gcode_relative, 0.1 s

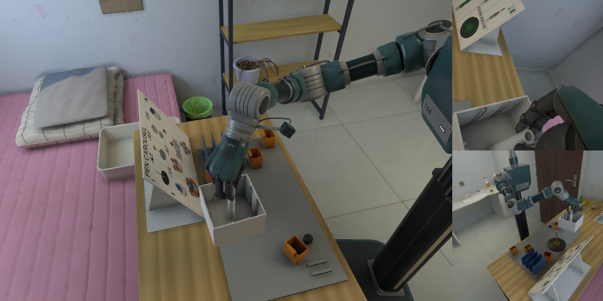R 602 156 289, 1 0 -100, 51 86 1, 9, tips 15 33 124, 24 58 125, 6 57 125, -10 42 56, -22 41 51. Base. Camera 593 612 884, 3 -71 -71, -100 -2 -2

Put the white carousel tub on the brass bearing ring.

G91 G1 X-2.2 Y-20.8 Z5.1 A0.0 B0.0 C0.0 S0.0
